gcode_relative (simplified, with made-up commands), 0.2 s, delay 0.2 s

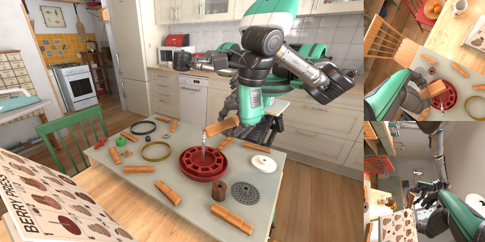R 463 81 390, 88 -13 -45, 39 74 55, 40, tips 15 20 124, 24 74 125, 6 74 125, -10 40 66, -22 39 60. L 601 145 366, -17 -67 -73, -18 -70 69, 23, tips 16 -28 124, 23 -66 125, 7 -65 125, -10 -43 56, -22 -42 51. Base. Camera 978 359 595, -62 -64 -45, -71 71 -3

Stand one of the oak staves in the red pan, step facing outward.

T2 G91 G1 X-14.1 Y-20.2 Z-6.0 A-0.4 B4.7 C5.4 S7.8
T2 M100 (thumb) 0.0 1.1 1.1
T2 M100 (index) 0.4 -1.1 1.0
